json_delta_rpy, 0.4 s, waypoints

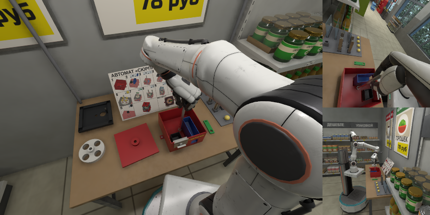R 448 146 233, -1 1 -100, -8 -100 -1, 6, tips 22 47 176, 22 86 178, 9 64 89, -14 60 80, -32 60 72. Base. Camera 16 173 722, 63 12 -77, 19 -98 0

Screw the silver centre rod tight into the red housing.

{"arm": {"position": {"x": 0.3, "y": -1.2, "z": 1.1}, "rotation": {"roll": -0.6, "pitch": -0.4, "yaw": 37.2}, "grip": 0.00, "thumb": {"thumb_x": -0.7, "thumb_y": 2.9, "thumb_z": 0.1}, "index": {"index_x": 0.8, "index_y": -8.1, "index_z": 0.2}, "middle": {"middle_x": -1.0, "middle_y": -1.8, "middle_z": 16.7}, "ring": {"ring_x": -0.5, "ring_y": -3.7, "ring_z": 14.7}, "little": {"little_x": 1.7, "little_y": -3.8, "little_z": 12.5}}, "base": {"forward": -0.5, "left": 0.4, "turn_left": 0.0}}
